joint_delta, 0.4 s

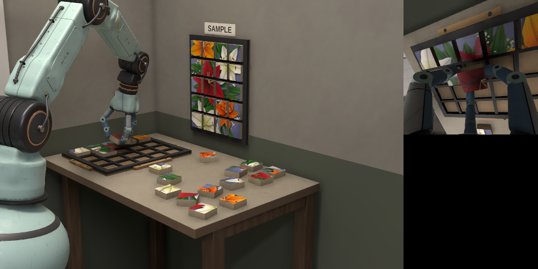R joints -28 32 88 9 56 67, 430 296 59, -16 16 -97, 69 -69 -23, 56, tips 0 -36 146, 31 17 146, -32 17 146. Torso joints 208. Base. Camera -568 -1231 542, 64 72 -26, 75 -67 -1

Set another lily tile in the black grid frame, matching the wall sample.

R503507508504477495485t500506499i494496498m505496498
